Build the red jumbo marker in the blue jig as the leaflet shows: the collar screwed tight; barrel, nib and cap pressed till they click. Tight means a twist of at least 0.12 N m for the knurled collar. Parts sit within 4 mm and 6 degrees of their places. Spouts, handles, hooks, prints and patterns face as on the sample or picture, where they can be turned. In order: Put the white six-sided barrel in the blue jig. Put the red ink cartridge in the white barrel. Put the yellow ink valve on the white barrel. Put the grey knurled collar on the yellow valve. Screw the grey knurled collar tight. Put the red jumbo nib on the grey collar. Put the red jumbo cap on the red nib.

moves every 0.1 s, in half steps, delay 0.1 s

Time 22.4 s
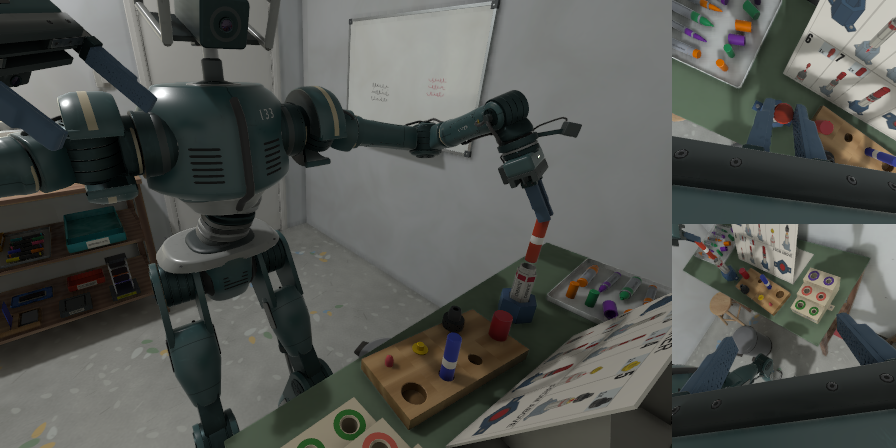C526 R447515338574568497484513402110e360535324 L602569401541586468438500421021e562548487

L500522502
L500524500
L500528500
L500540500
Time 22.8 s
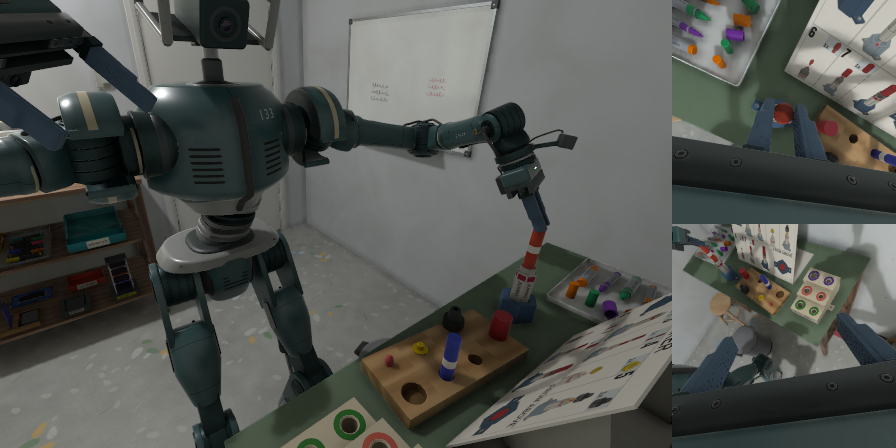C526 R447515338574568497484513402110e360535324 L602574401541586468438500421021e561548489

L500554500
L500558500
L500554500
L498544502
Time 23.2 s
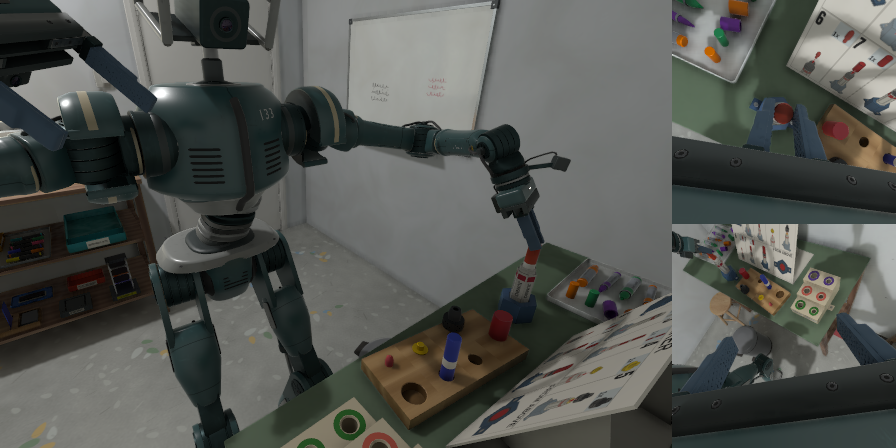C526 R447515338574568497484513402110e360535324 L602586401541586468438500421021e560549491

L500530502
L500522500
L500520500
L500512500
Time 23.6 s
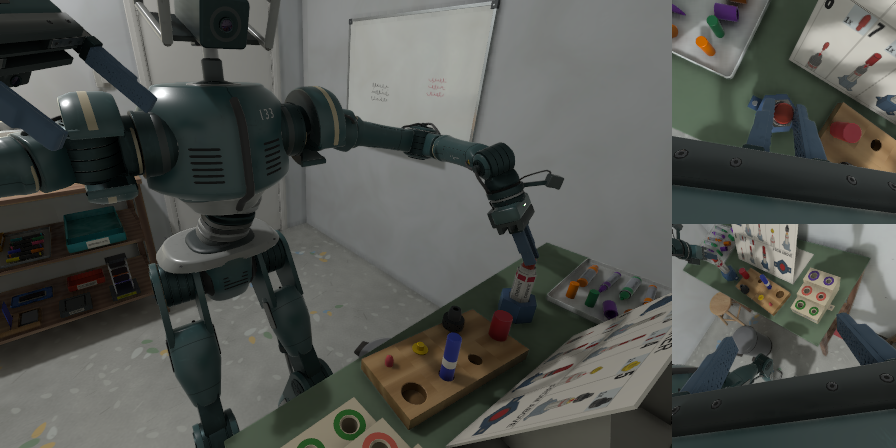C526 R447515338574568497484513402110e360535324 L601593401541586468438500421021e559550492

L500504500
hold
hold
L500500500500500500513
hold
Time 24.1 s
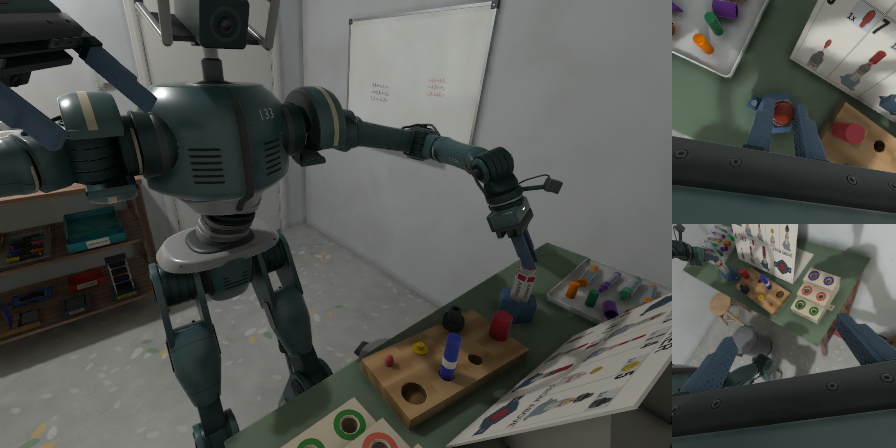C526 R447515338574568497484513402110e360535324 L601594401541585468438500421024e559550492

hold
hold
hold
hold
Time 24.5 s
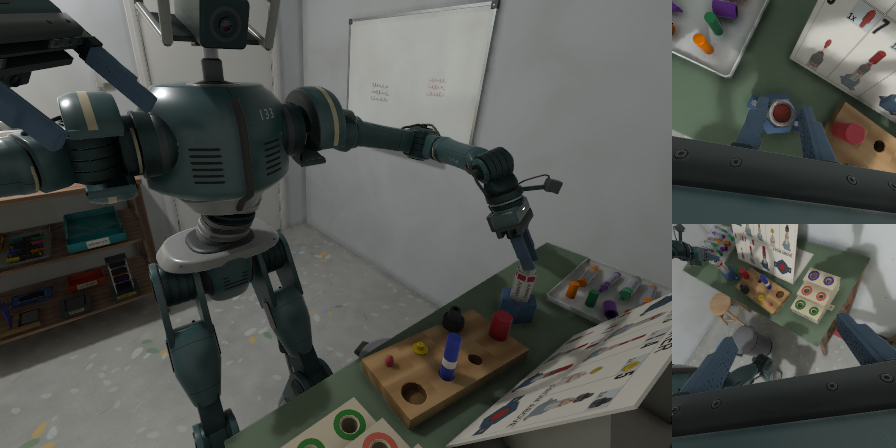C526 R447515338574568497484513402110e360535324 L601594401541585468438500421034e559550492

hold
L492488497500502500495
L482478488500506500500
L456484474500512500500e503500492
L430500461502518500500e505510485
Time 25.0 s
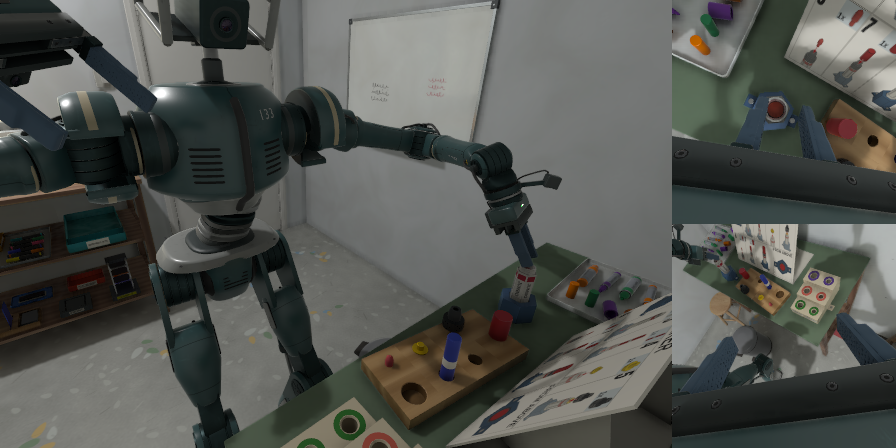C526 R447515338574568497484513402110e360535324 L596591398539585466435500424034e560550491

L419512454502522500500
L415520452502524502500
L411526451502524502500
L411528453502524502500
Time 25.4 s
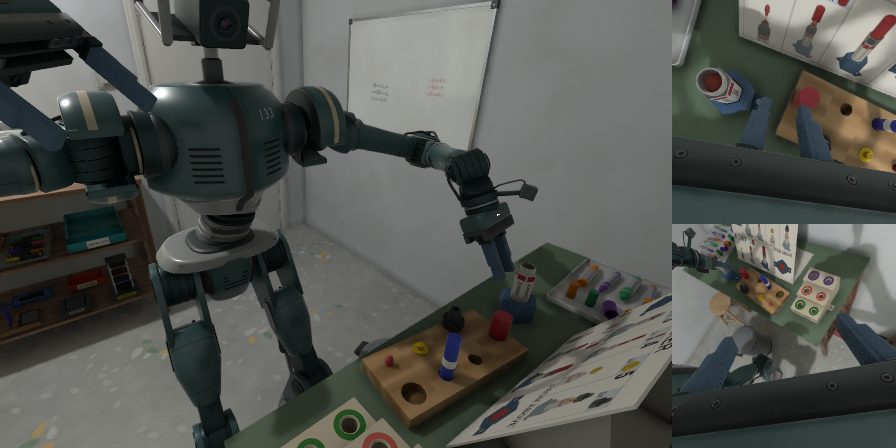C526 R447515338574568497484513402110e360535324 L578595388532586461422501437029e561556484

L415528454502522502500
L413532453502524502500
L415532452502524502500
L417534454502522502500
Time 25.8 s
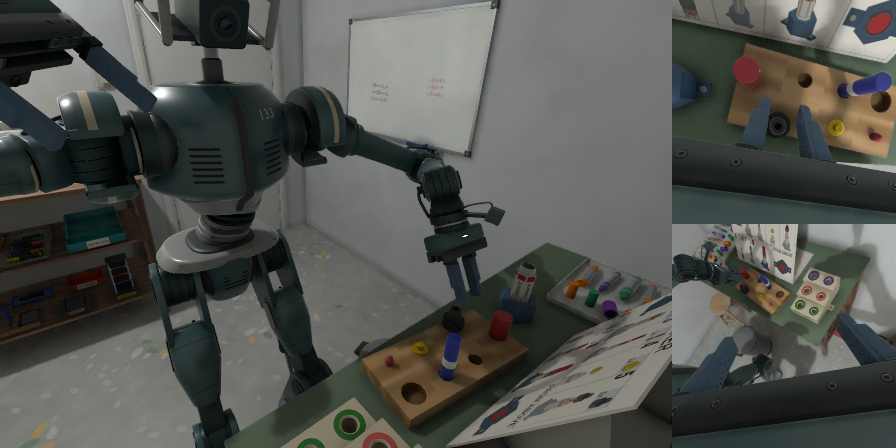C526 R447515338574568497484513402110e360535324 L559601377524587457412500452029e560566474

L419534456500522500500
L426532460500522500500
L441524469502516502500
L461516479502510502500
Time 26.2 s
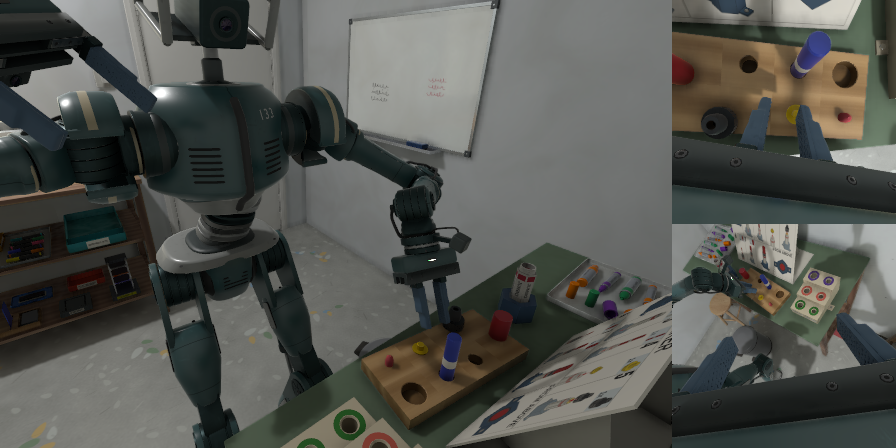C526 R447515338574568497484513402110e360535324 L543608369517588455406500466029e557574464

L481508490500506500500
L494504497
hold
hold
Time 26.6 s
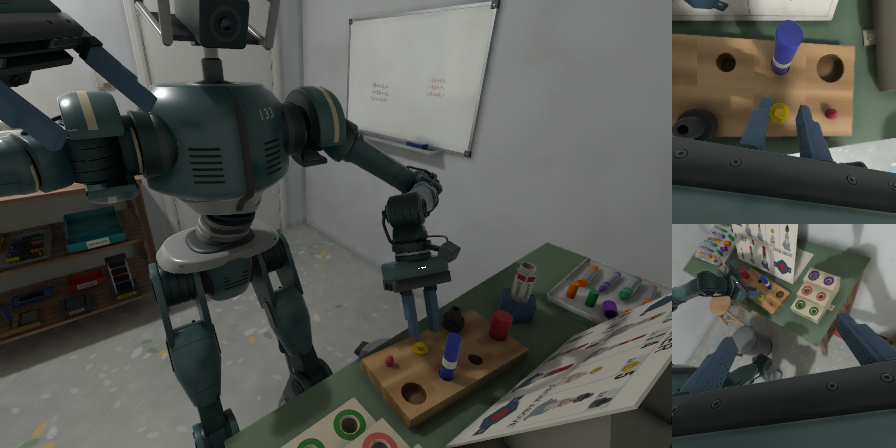C526 R447515338574568497484513402110e360535324 L540609367515588454405500468029e557575462

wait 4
L502500500
hold
hold
hold
L498518502
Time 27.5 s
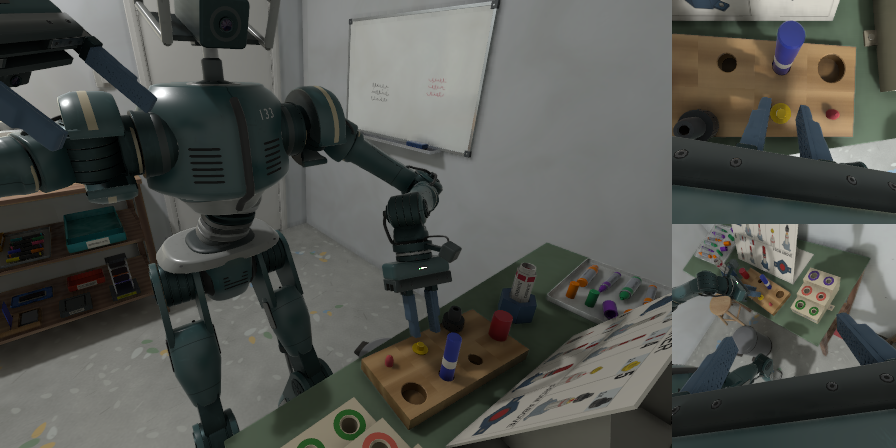C526 R447515338574568497484513402110e360535324 L541609368515588454405500468029e557575463

L498536502
L498540500
L500530498
L500518500
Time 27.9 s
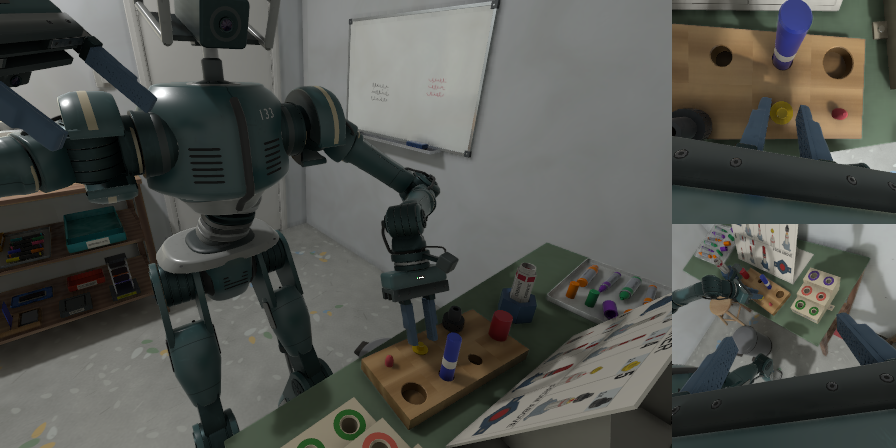C526 R447515338574568497484513402110e360535324 L540616368515588454405500468029e555577464

hold
hold
L500500500500500500479
hold
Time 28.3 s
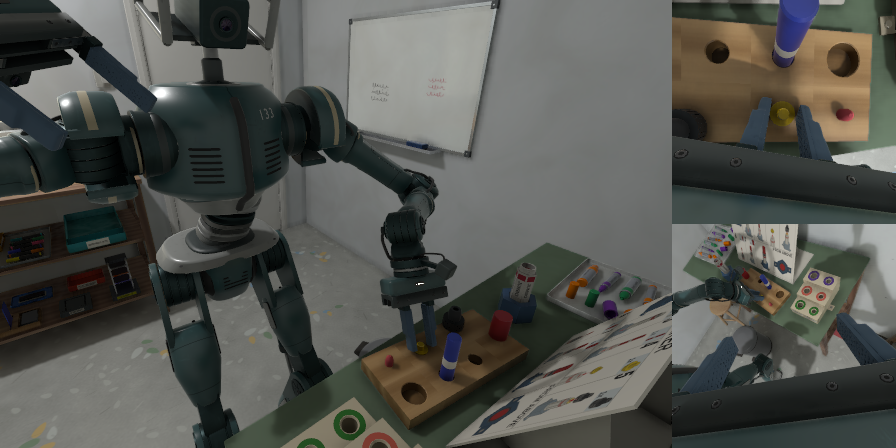C526 R447515338574568497484513402110e360535324 L540617368515588454405500468029e555577464

hold
hold
hold
hold
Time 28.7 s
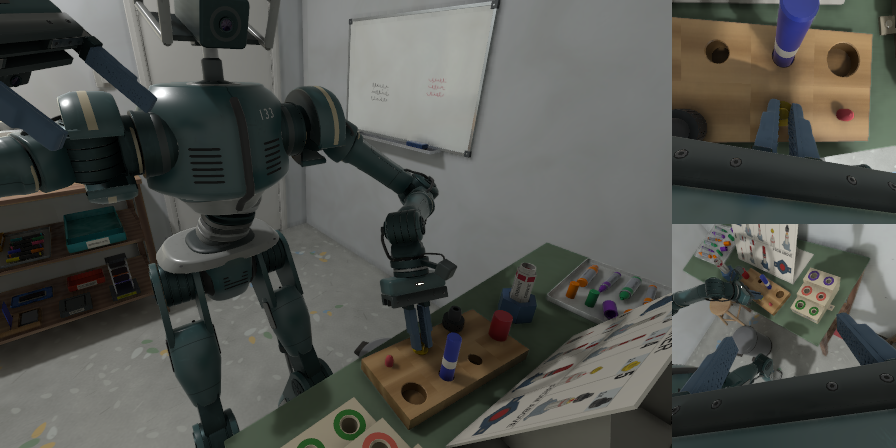C526 R447515338574568497484513402110e360535324 L540617368515588454405500468011e555577464

L500500500500500500497
L500500500500500500497
L500500500500500500504
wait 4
L500484500
L502464500500496500500
L513444506500490500500e515476495
L526430515500484500500
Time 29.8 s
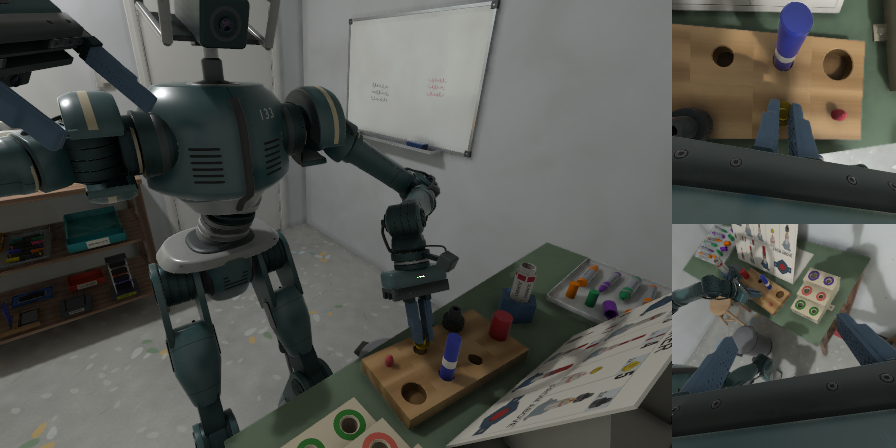C526 R447515338574568497484513402110e360535324 L541610368517588455406500465011e557575463

L544428524500482500500
L561436534502480500500
L574446540500480500500
L581456544500478500500
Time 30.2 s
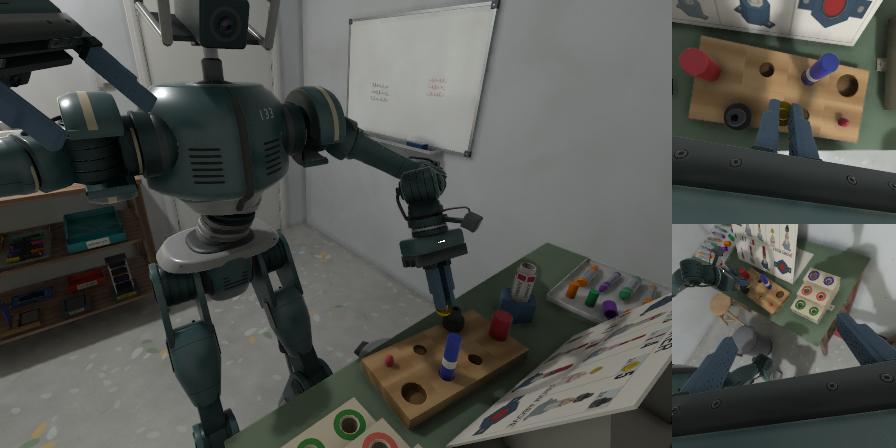C526 R447515338574568497484513402110e360535324 L554596375523588458413500451011e561566469

L583464544500478500500
L585470544500480500500
L587478547500480500500
L587482549500478498500
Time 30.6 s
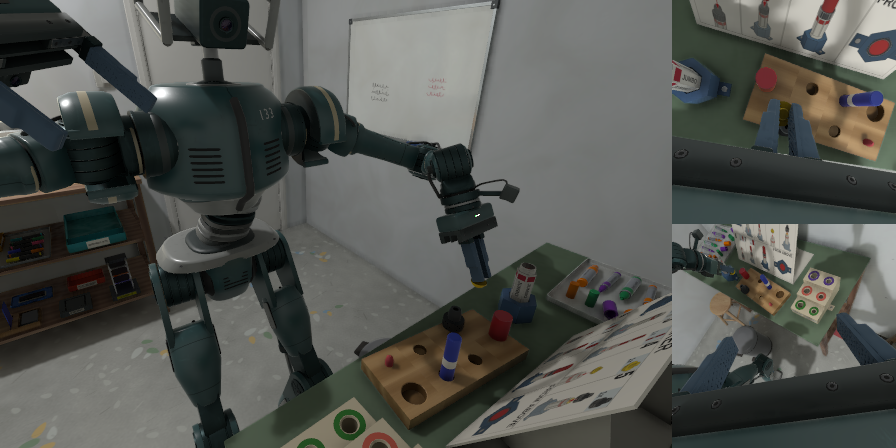C526 R447515338574568497484513402110e360535324 L573589385530588462422500438011e562558479

L587486549500478498500
L587490547500480500500
L583494546500480500500
L578498543500482498500
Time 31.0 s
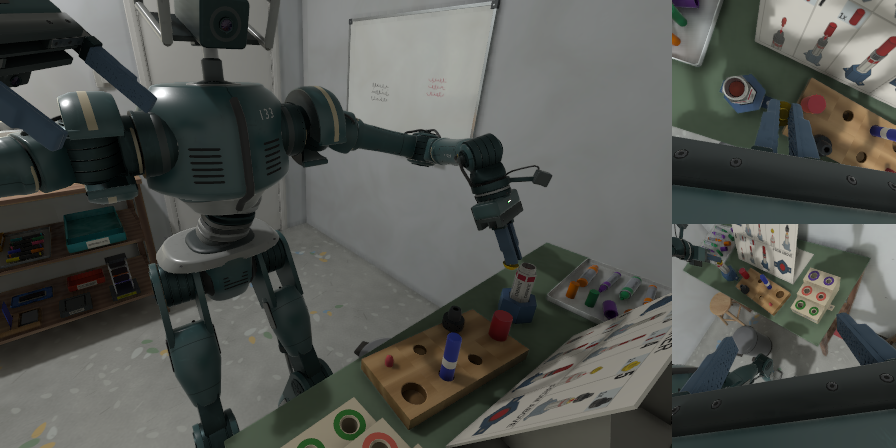C526 R447515338574568497484513402110e360535324 L592587396535588468433500426011e561552487

L559502531500486498500
L543504522500490500500
L520502512
hold
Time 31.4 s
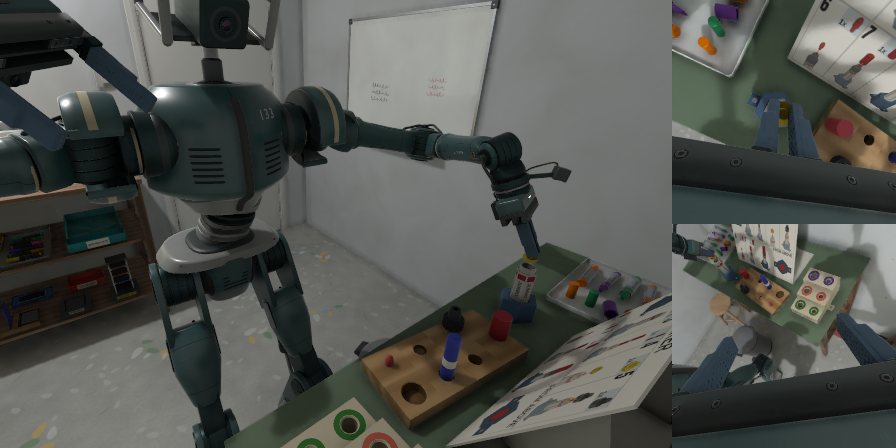C526 R447515338574568497484513402110e360535324 L602587401538588470438500421011e560550489

hold
L500500500
L500502500
L500512500
L500522500
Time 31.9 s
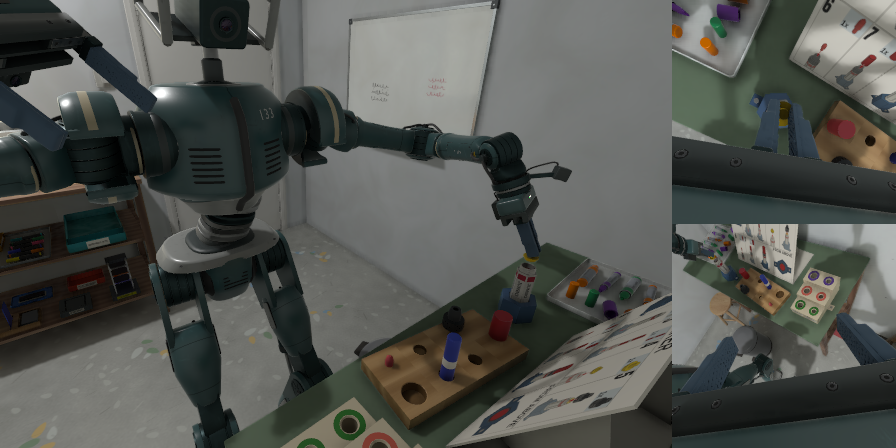C526 R447515338574568497484513402110e360535324 L602588401538588471438500421011e560550489

L500526498
L500522500
L500512500
hold
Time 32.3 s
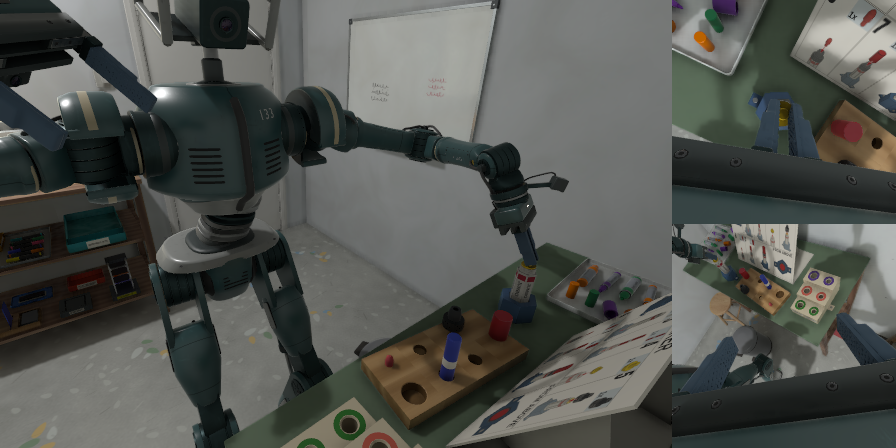C526 R447515338574568497484513402110e360535324 L602593401538588471438500421011e560551490

hold
L500500500500500500513
hold
hold
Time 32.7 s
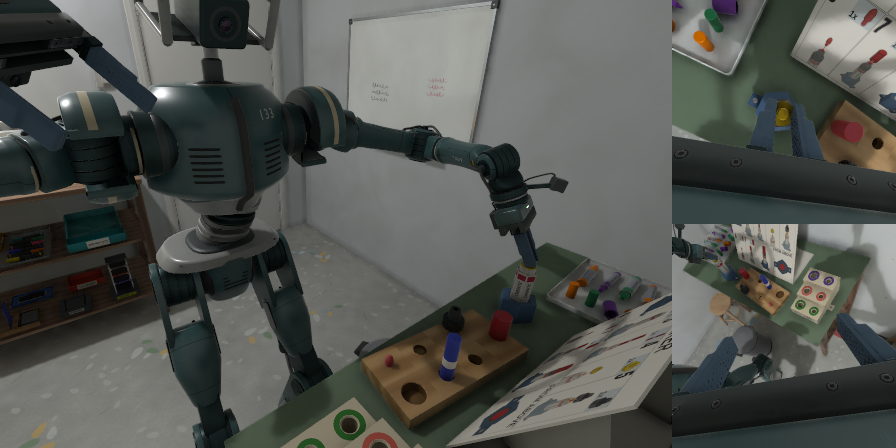C526 R447515338574568497484513402110e360535324 L602593401538588471438500421024e560551490

hold
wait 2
L498482500502500500530
L492466497504502503500
L462474485510508510500
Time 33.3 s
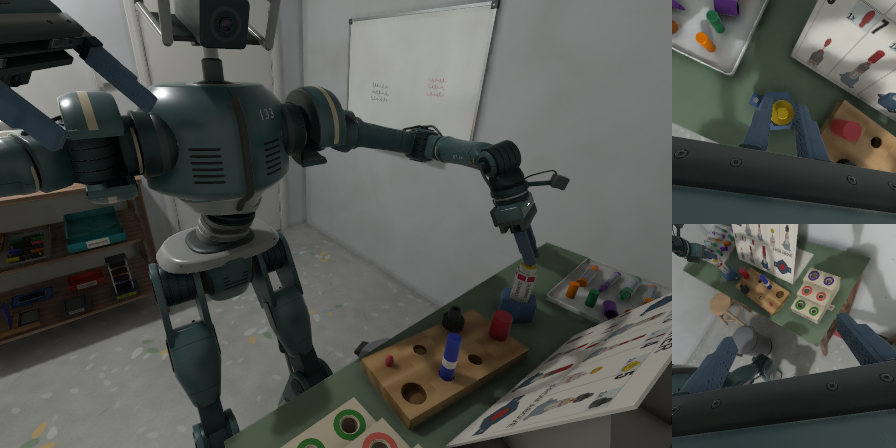C526 R447515338574568497484513402110e360535324 L601589401537588471438501422034e560551489

L432496473517516515500
L417516466521520518500
L411530465523520520500
L411536465523518520500
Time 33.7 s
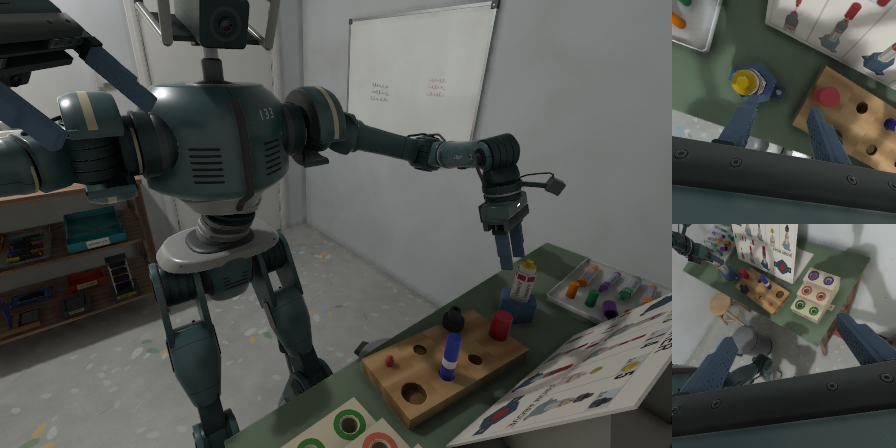C526 R447515338574568497484513402110e360535324 L584591394522596481428503431054e563557477

L411540465523518520500
L414540468523520520500
L422538471521518520500e499514439
L441528477516514515500e502500456
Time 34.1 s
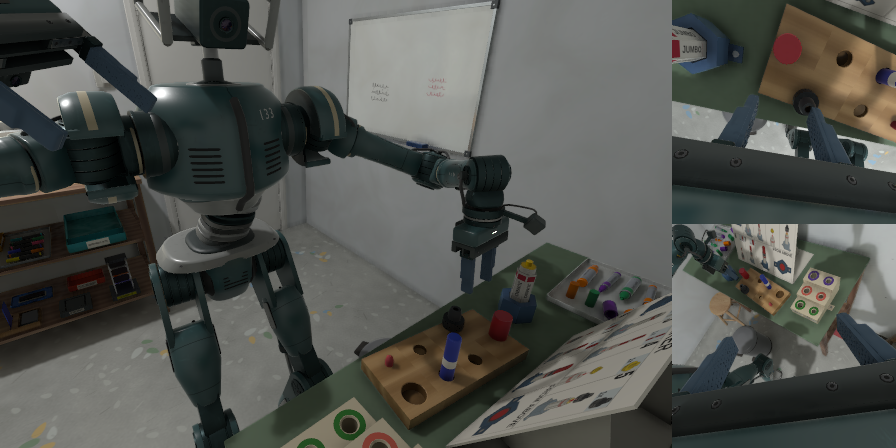C526 R447515338574568497484513402110e360535324 L565600387505600496418502443054e563563462

L462520485510508510500e500500469
L481510492505504505500
L494504499502502502500
hold
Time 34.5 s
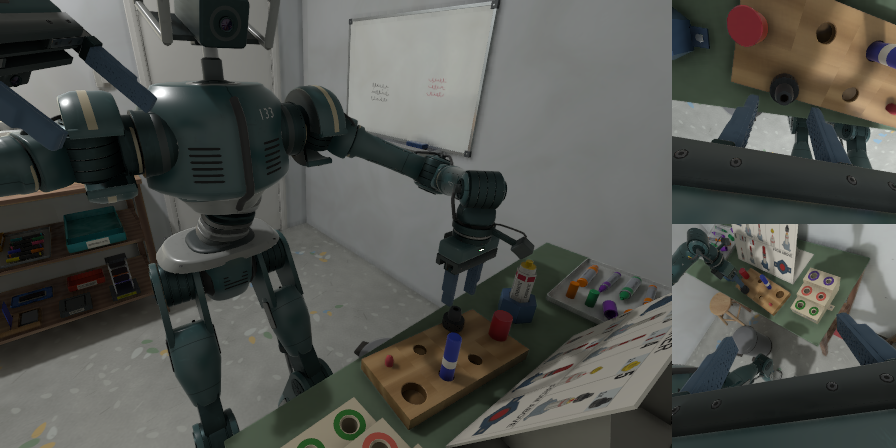C526 R447515338574568497484513402110e360535324 L560602385500600501416501446054e562563458

L500500500
L500502500
L500514500
L500528502
L500540502
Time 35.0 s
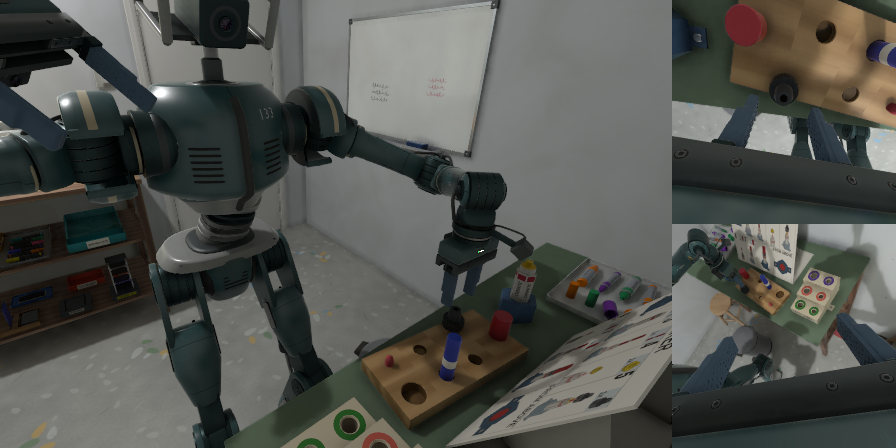C526 R446515338574568497484513402110e360535324 L560605385500600501416501446054e562564459

L500546502500498500500
L500546500
L500540500
L500532500
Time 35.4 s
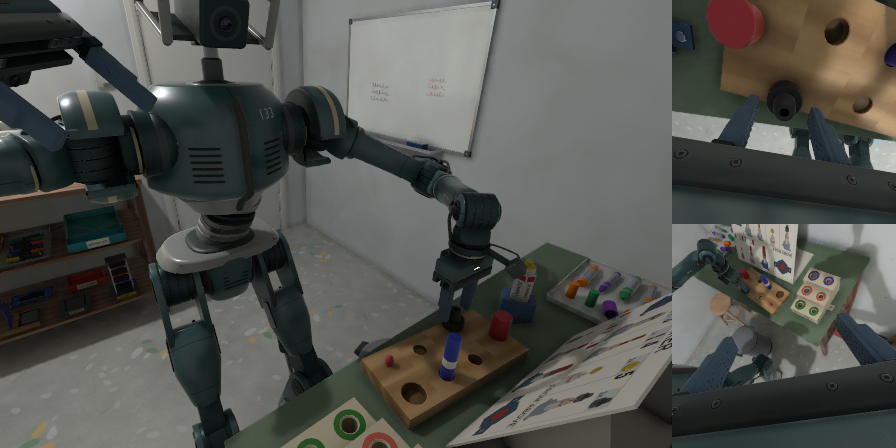C526 R447515338574568497484513402110e360535324 L560614385500600501416501446054e561567460

L500522500
L500512500
hold
hold
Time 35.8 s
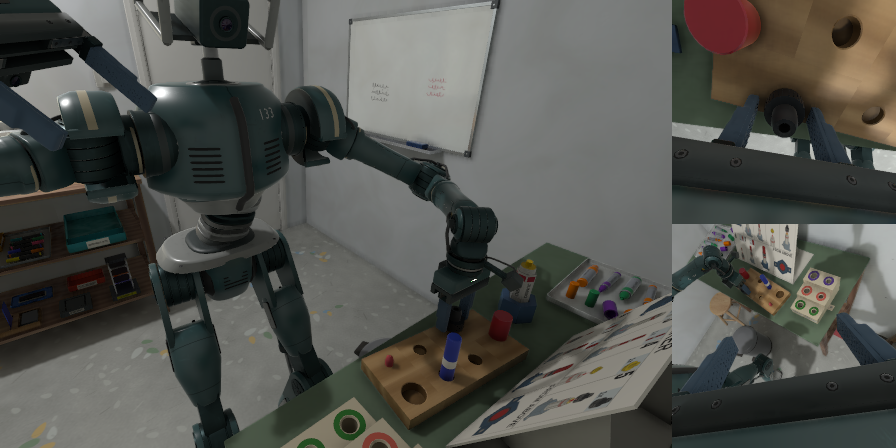C526 R447515338574568497484513402110e360535324 L559618385500600501416501446054e560568460

L500500500500500500481
hold
hold
hold
hold
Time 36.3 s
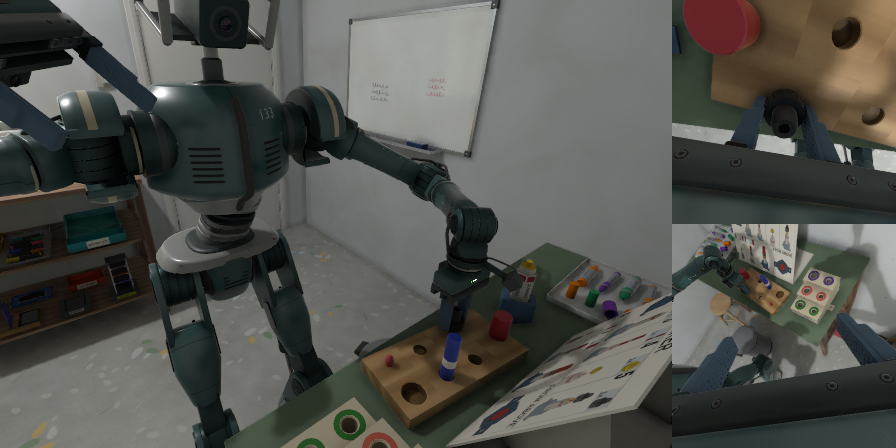C526 R447515338574568497484513402110e360535324 L559618385500600501416501446039e560568460

hold
L500486500500490500500
L502470500500476500500
L504456501500454500500
L508448503500436500500
